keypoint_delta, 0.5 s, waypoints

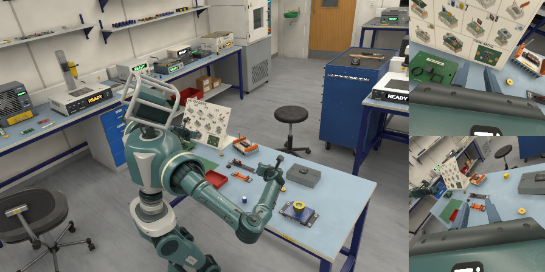R 200 870 1165, -5 31 95, 94 32 -6, 36. L -168 959 1695, 46 57 68, 83 0 -56, 34. Base. Camera 1883, -6 50 87, 99 12 0

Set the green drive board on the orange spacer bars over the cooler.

R500500500500500500500500500 L364560592515501478524501490 B500500500
